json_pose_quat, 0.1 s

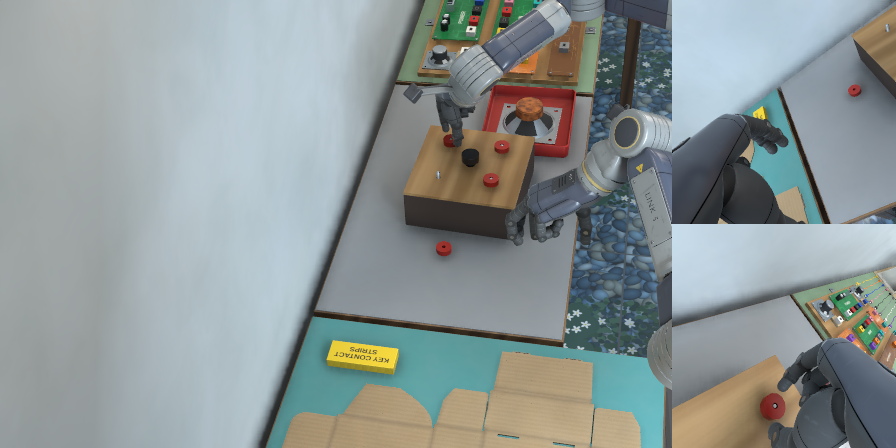R 588 -165 109, 0 0 -100, 36 -93 0, 18, tips 9 24 123, 17 71 125, 7 43 66, -10 41 58, -22 40 53. L 401 185 191, 0 0 -100, -100 0 0, 84, tips 15 3 125, 24 -96 125, 7 -96 125, -10 -40 66, -21 -39 59. Base. Camera 424 1342 1288, 19 -71 -67, -98 -17 -10
{"right": {"position": [0.588, -0.165, 0.109], "rotation": [0.000, -0.983, -0.184, -0.001], "gripper": 0.018, "thumb": [0.009, 0.024, 0.123], "index": [0.017, 0.071, 0.125], "middle": [0.007, 0.043, 0.066], "ring": [-0.010, 0.041, 0.058], "little": [-0.022, 0.040, 0.053]}, "left": {"position": [0.401, 0.185, 0.191], "rotation": [0.001, 0.706, -0.708, -0.001], "gripper": 0.084, "thumb": [0.015, 0.003, 0.125], "index": [0.024, -0.096, 0.125], "middle": [0.007, -0.096, 0.125], "ring": [-0.010, -0.040, 0.066], "little": [-0.021, -0.039, 0.059]}, "base": [0.000, 0.000, 0.000]}

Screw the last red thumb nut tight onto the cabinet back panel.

{"right": {"position": [0.588, -0.152, 0.129], "rotation": [0.000, -0.973, -0.230, -0.001], "gripper": 0.022, "thumb": [0.014, 0.021, 0.124], "index": [0.016, 0.073, 0.125], "middle": [0.007, 0.044, 0.072], "ring": [-0.010, 0.041, 0.061], "little": [-0.021, 0.039, 0.058]}, "left": {"position": [0.402, 0.185, 0.191], "thumb": [0.015, 0.003, 0.124], "ring": [-0.010, -0.040, 0.067], "little": [-0.021, -0.039, 0.060]}}
